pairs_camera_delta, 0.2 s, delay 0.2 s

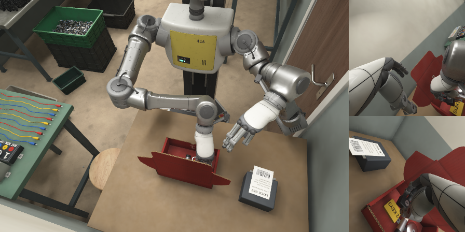R 119 176 888, -7 54 84, 4 84 -54, 25, tips 15 28 134, 26 70 135, 7 68 136, -11 46 60. L 199 75 691, -23 72 65, 71 -33 62, 85, tips 10 0 134, 25 -102 135, 7 -102 136, -11 -43 71. Base. Camera 1808, -7 -53 -84

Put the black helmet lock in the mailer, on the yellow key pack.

R: position x=+3 y=+28 z=+44 grip=-15 thumb thumb_x=-2 thumb_y=+19 thumb_z=-6 index index_x=-1 index_y=-7 index_z=-2 middle middle_x=-1 middle_y=-11 middle_z=-4 ring ring_x=+0 ring_y=+0 ring_z=+0 | L: position x=+0 y=+0 z=+0 grip=+1 thumb thumb_x=+0 thumb_y=+0 thumb_z=+0 index index_x=+0 index_y=+0 index_z=+0 middle middle_x=+0 middle_y=-1 middle_z=+0 ring ring_x=+0 ring_y=+0 ring_z=+0 | base forward=+0 left=+0 turn_left=+0.0
